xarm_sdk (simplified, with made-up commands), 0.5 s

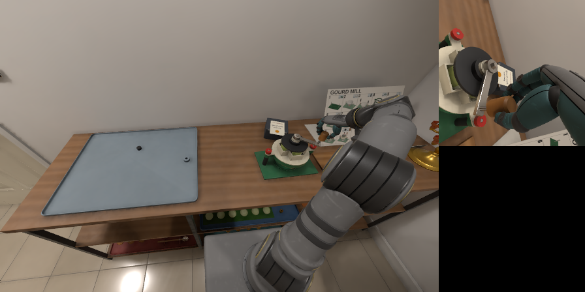R 432 -301 239, 14 -19 -97, 87 50 3, 20, tips 13 23 104, 20 55 106, 5 55 104. Base. Head -6 47. Camera 19 150 662, 68 -7 -73, -10 -99 0
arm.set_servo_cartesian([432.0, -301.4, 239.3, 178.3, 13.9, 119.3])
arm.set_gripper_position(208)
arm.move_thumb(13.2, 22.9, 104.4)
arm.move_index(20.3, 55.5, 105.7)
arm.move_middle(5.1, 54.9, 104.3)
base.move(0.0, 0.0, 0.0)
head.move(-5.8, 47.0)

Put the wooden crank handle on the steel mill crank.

arm.set_servo_cartesian([435.0, -302.1, 218.8, 176.7, 10.9, 118.9])
arm.set_gripper_position(48)
arm.move_thumb(14.7, 32.3, 102.2)
arm.move_index(19.1, 48.3, 103.7)
arm.move_middle(5.1, 52.8, 103.6)
head.move(-5.9, 47.0)
